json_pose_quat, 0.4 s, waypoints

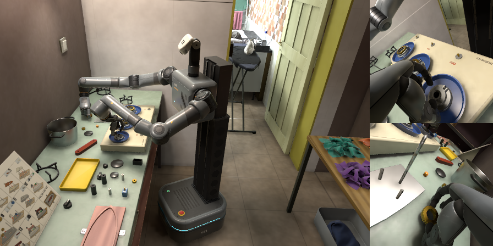R 611 -449 834, 1 2 -100, 25 97 2, 18, tips 17 22 107, 26 70 109, 6 45 63, -13 42 56. L 501 -47 907, -6 11 -99, 67 74 4, 16, tips 17 -24 107, 26 -69 109, 6 -44 75, -13 -41 66. Base. Camera 770 1312 1762, -40 -77 -50, -90 44 4
{"right": {"position": [0.611, -0.449, 0.834], "rotation": [0.004, 0.125, 0.992, 0.012], "gripper": 0.018, "thumb": [0.017, 0.022, 0.107], "index": [0.026, 0.070, 0.109], "middle": [0.006, 0.045, 0.063], "ring": [-0.013, 0.042, 0.056]}, "left": {"position": [0.501, -0.047, 0.907], "rotation": [0.046, -0.358, -0.932, -0.040], "gripper": 0.016, "thumb": [0.017, -0.024, 0.107], "index": [0.026, -0.069, 0.109], "middle": [0.006, -0.044, 0.075], "ring": [-0.013, -0.041, 0.066]}, "base": [0.000, 0.000, 0.000]}

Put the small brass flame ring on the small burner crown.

{"right": {"position": [0.608, -0.438, 0.868], "rotation": [0.004, 0.129, 0.992, 0.012], "gripper": 0.003, "thumb": [0.018, 0.030, 0.105], "index": [0.025, 0.060, 0.105]}, "left": {"position": [0.503, -0.039, 0.937], "rotation": [0.046, -0.349, -0.935, -0.040], "gripper": 0.049, "thumb": [0.017, 0.000, 0.124], "index": [0.028, -0.093, 0.125]}}
